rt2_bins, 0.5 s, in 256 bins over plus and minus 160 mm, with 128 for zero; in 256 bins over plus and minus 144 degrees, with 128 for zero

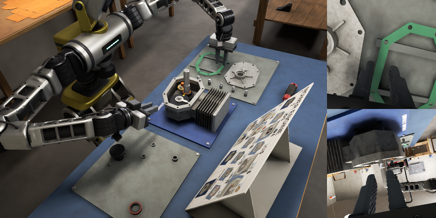R 366 -144 956, 18 91 -37, -98 19 0, 16. L 443 328 874, 0 0 -100, -100 5 0, 25. Base. Camera 770 -687 1577, -40 61 -68, 87 49 -7

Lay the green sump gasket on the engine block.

0 128 128 128 128 128 128 217 129 128 108 128 128 128 198 128 128 128
